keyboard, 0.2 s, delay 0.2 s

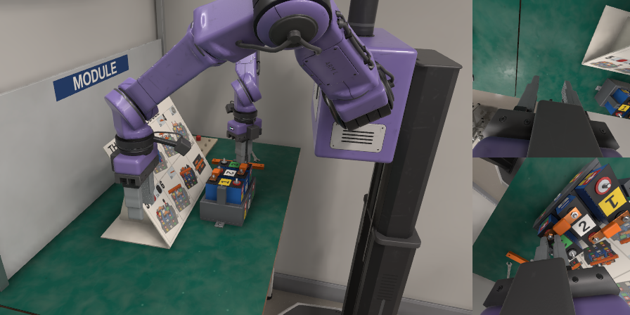R 35 501 1025, 0 100 0, -76 0 -65, 13. L -177 422 640, 0 100 0, 18 0 98, 46. Base. Camera 1435, 1 44 90, 100 -3 0

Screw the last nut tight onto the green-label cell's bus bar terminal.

R> d3 w1 e18 x5
